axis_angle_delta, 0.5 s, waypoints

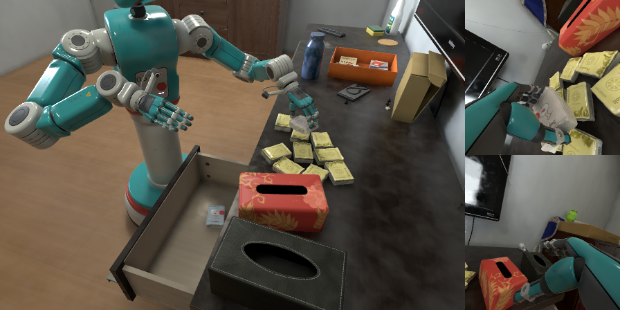R 422 -1 716, 39 73 -57, 86 -7 50, 63, tips 10 -8 81, 14 69 82, 3 70 83, -8 70 80, -19 69 68. L 396 334 589, 27 9 -96, -95 -12 -28, 62, tips 11 5 82, 14 -67 82, 2 -67 83, -8 -63 80, -18 -61 71. Camera 882 -124 1022, -68 34 -65, 45 89 0

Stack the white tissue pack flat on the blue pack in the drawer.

right position: -2.1 -3.7 -8.3; rotation: -0.85 -0.26 0.46 11.4
left position: 0.4 -12.1 -0.1; rotation: 0.00 0.14 -0.99 17.6; gripper: 5.8; thumb: -0.1 -0.3 0.1; index: 0.0 0.1 0.1; middle: 0.0 0.0 0.0; ring: 0.0 0.2 0.0; little: 0.0 0.0 0.0
